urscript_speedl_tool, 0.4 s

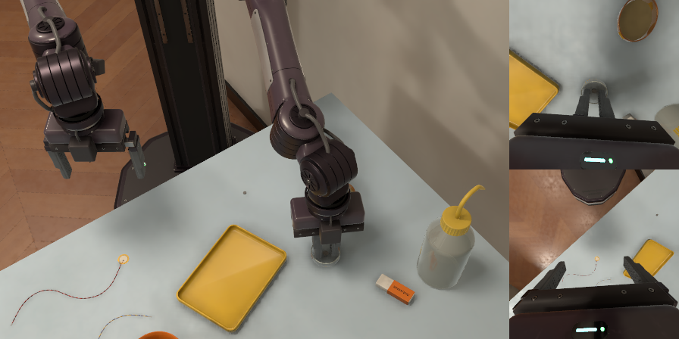R -291 814 628, 0 100 0, 100 0 -4, 110. L 64 965 557, 1 100 -7, 100 0 8, 16. Camera 987, -5 80 60, 100 6 0

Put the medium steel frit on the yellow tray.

speedl(in_tool([0.000, 0.000, 0.000, 0.00, 0.00, 0.00]), a=5) # right
rq_move(0) # right
speedl(in_tool([0.002, 0.000, 0.017, 0.00, 0.00, 0.00]), a=5) # left
rq_move(219) # left
